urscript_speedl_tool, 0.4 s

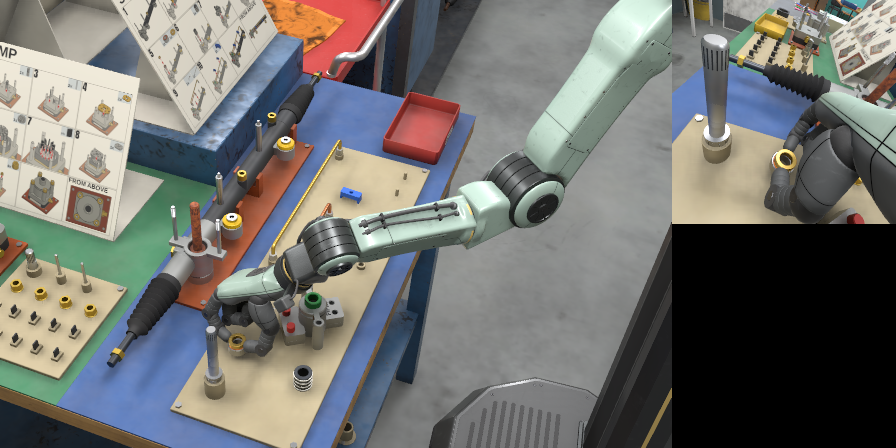R -103 1110 910, -11 96 -24, -86 3 51, 14, tips 23 33 129, 24 77 131, 8 54 76, -14 51 68. Camera 2034, 3 68 74, 100 -5 0

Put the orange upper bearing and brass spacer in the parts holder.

speedl(in_tool([-0.005, 0.000, 0.018, 0.01, 0.00, -0.01]), a=5)
rq_move(255)
set_thumb([-0.001, -0.005, 0.002])
set_index([-0.002, 0.003, -0.001])
set_middle([0.000, 0.000, 0.000])
set_ring([0.000, 0.000, 0.000])
